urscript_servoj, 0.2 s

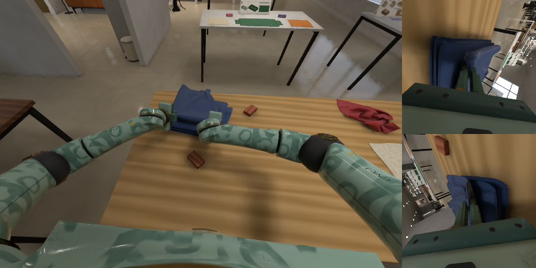R joints 64 10 -91 84 38 -97 34, 570 -24 926, 77 -12 -63, -62 9 -78, 8. L joints 46 36 -61 94 29 -60 -20, 605 177 927, 77 -13 -62, 61 -10 78, 7. Torso joints 394. Base. Camera 122 6 1422, 60 5 -80, 8 -100 0
servoj([1.1248, 0.1727, -1.5929, 1.4588, 0.6712, -1.6925, 0.5867]) # right
rq_move(237) # right
servoj([0.7971, 0.6248, -1.0636, 1.6406, 0.5089, -1.0473, -0.3497]) # left
rq_move(240) # left
set_torso([0.394])
set_base([0.000, 0.000, 0.0000])

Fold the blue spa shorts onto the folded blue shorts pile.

servoj([1.1002, 0.1755, -1.5937, 1.4771, 0.6741, -1.7068, 0.5997]) # right
rq_move(236) # right
servoj([0.7725, 0.6386, -1.0682, 1.6629, 0.5104, -1.0604, -0.3392]) # left
rq_move(241) # left
set_base([0.000, 0.000, 0.0001])
